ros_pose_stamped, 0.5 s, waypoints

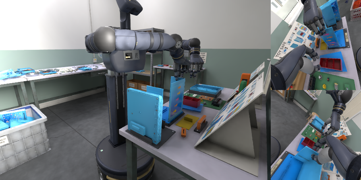R 420 119 215, -4 6 -100, -22 97 7, 16, tips 15 31 124, 23 62 125, 6 63 125, -10 39 65, -22 39 59. L 402 277 208, -1 0 -100, -72 70 1, 20, tips 15 -29 124, 24 -64 125, 6 -64 125, -10 -40 66, -21 -39 59. Base. Camera 914 -519 381, -79 54 -30, 57 82 -1
right_pose: {position: {x: 0.4204, y: 0.1187, z: 0.2151}, orientation: {x: 0.113, y: -0.993, z: -0.032, w: 0.015}}
right_gripper: {position: 0.0161}
right_thumb: {thumb_x: 0.0151, thumb_y: 0.0312, thumb_z: 0.1239}
right_index: {index_x: 0.0233, index_y: 0.0620, index_z: 0.1250}
right_middle: {middle_x: 0.0060, middle_y: 0.0626, middle_z: 0.1255}
right_ring: {ring_x: -0.0099, ring_y: 0.0394, ring_z: 0.0649}
right_little: {little_x: -0.0216, little_y: 0.0389, little_z: 0.0588}
left_pose: {position: {x: 0.4016, y: 0.2774, z: 0.2076}, orientation: {x: 0.390, y: -0.921, z: -0.001, w: 0.004}}
left_gripper: {position: 0.0195}
left_thumb: {thumb_x: 0.0150, thumb_y: -0.0294, thumb_z: 0.1243}
left_index: {index_x: 0.0236, index_y: -0.0640, index_z: 0.1253}
left_middle: {middle_x: 0.0059, middle_y: -0.0638, middle_z: 0.1254}
left_ring: {ring_x: -0.0099, ring_y: -0.0399, ring_z: 0.0662}
left_little: {little_x: -0.0210, little_y: -0.0388, little_z: 0.0594}
base: {forward: 0.0000, left: 0.0000, turn_left: 0.000}

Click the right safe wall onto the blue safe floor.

right_pose: {position: {x: 0.4329, y: 0.0705, z: 0.2505}, orientation: {x: 0.116, y: -0.993, z: -0.032, w: 0.012}}
right_gripper: {position: 0.0159}
right_thumb: {thumb_x: 0.0145, thumb_y: 0.0307, thumb_z: 0.1239}
right_index: {index_x: 0.0233, index_y: 0.0614, index_z: 0.1251}
right_middle: {middle_x: 0.0059, middle_y: 0.0625, middle_z: 0.1256}
right_ring: {ring_x: -0.0099, ring_y: 0.0404, ring_z: 0.0658}
right_little: {little_x: -0.0211, little_y: 0.0391, little_z: 0.0595}
left_pose: {position: {x: 0.4017, y: 0.2773, z: 0.2078}, orientation: {x: 0.390, y: -0.921, z: -0.001, w: 0.003}}
left_gripper: {position: 0.0194}
left_thumb: {thumb_x: 0.0151, thumb_y: -0.0295, thumb_z: 0.1243}
left_index: {index_x: 0.0237, index_y: -0.0646, index_z: 0.1254}
left_middle: {middle_x: 0.0058, middle_y: -0.0640, middle_z: 0.1255}
left_ring: {ring_x: -0.0100, ring_y: -0.0400, ring_z: 0.0654}
left_little: {little_x: -0.0215, little_y: -0.0388, little_z: 0.0593}
base: {forward: -0.0001, left: 0.0000, turn_left: 0.000}
